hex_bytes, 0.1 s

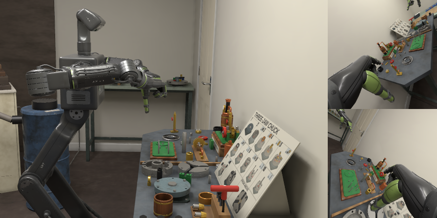R -24 271 1397, 26 91 31, 59 -41 70, 72, tips 15 -12 123, 15 105 124, 6 44 75, -10 40 66, -21 39 60. L -46 335 2067, 29 91 -29, -64 41 65, 72, tips 15 12 123, 16 -105 124, 6 -43 75, -10 -40 66, -21 -39 60. Base. Camera 546, 1 21 98, 100 -3 0

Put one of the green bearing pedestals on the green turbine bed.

7FC7EB83980080080041680080080080080080080080080080080080080080080080080080080080080041B800800800800800800800800800800800800800800800800800800
